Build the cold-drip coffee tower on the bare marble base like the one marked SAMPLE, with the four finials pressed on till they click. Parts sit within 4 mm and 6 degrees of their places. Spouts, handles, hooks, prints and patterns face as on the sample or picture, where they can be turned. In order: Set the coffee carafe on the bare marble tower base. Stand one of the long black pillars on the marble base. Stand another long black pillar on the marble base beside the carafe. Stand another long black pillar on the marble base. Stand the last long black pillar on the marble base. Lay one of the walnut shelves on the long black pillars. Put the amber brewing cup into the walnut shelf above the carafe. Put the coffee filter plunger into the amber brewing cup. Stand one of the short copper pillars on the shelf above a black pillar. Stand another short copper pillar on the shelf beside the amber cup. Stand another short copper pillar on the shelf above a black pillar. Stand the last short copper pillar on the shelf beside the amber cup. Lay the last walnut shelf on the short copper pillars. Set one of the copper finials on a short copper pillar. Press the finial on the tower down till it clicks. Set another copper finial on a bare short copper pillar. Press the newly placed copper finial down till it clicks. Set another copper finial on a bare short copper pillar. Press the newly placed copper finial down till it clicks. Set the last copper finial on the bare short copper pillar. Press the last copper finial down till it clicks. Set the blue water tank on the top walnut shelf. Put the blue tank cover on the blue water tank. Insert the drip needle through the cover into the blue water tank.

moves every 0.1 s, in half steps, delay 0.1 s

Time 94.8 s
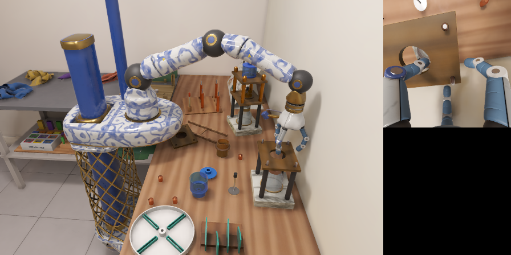C532 R585643450498600499571503571077t500453647i540523646m460523646e519561493

R489436508500504500500t500502500i497499500m503498500
R472440522500510500500t500509498i488493498m512493498
R456458538500514500500t500503500i497499500m503498500e466440549
R439484553500516498500t500511499i488493498m512493498e460436563
R428512562500520500500t500497501i504503501m496502501
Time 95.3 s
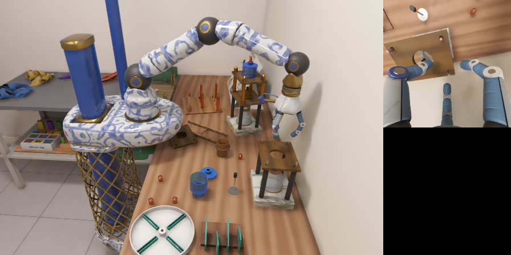C532 R577630457498600499576502565060t500461646i532519645m468519646e511547503

R426532563500522500500m495503501
R428542562500524500500
R430548560502526500500
R430552560502526500500
R430556558500526500500
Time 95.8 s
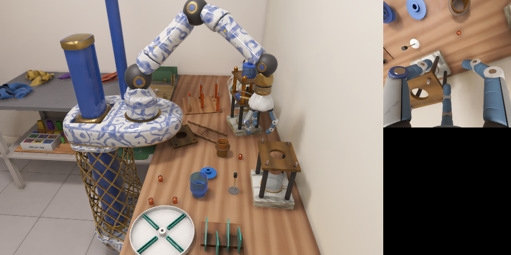C532 R556642475499600499589501545067t500458647i536521646m464521647e500536515

R432556558500524500500
R432556558502524500500e481490531
R435554557502522500500e485494530
R439548553500518500500
R446540548500514500500
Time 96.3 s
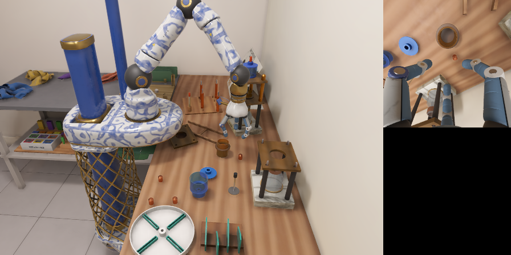C532 R540655489500600500596500527067t500458647i536521646m464521647e495533523

R458528536502510500500
R472516522
R488506510
R497502504500500500500
R500500500
